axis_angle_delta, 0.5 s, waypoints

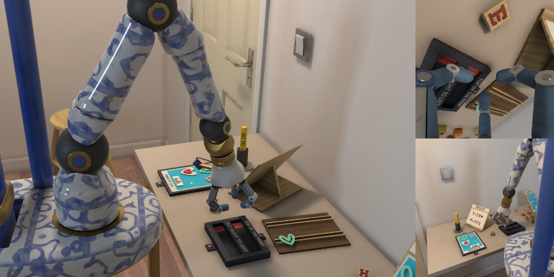R 426 82 61, 26 9 -96, 92 27 28, 37, tips 0 -27 133, 23 14 133, -23 13 133. Camera 160 -940 770, 16 88 -44, 99 -17 3

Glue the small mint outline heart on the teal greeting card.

position: 10.4 -9.2 -1.6; rotation: -0.29 0.50 0.82 23.7; gripper: 3.7; thumb: 0.0 0.0 0.0; index: 0.0 0.0 0.0; middle: 0.0 0.0 0.0
